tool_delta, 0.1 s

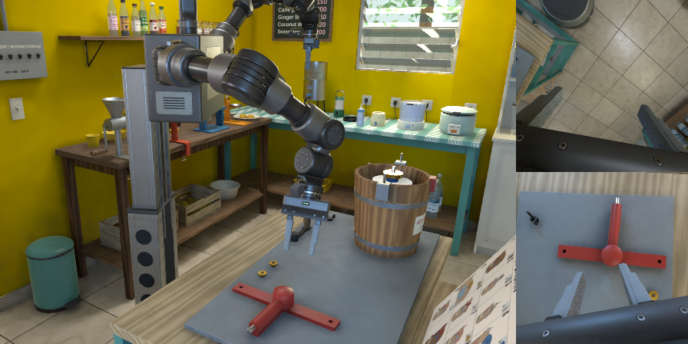R 106 479 926, -16 91 -37, -96 -7 26, 50. L 221 114 1930, 0 100 0, 12 0 99, 110. Base. Camera 640, 0 30 95, 100 -1 0

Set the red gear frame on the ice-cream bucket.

R522519539495505518500 L500500500 B500500500
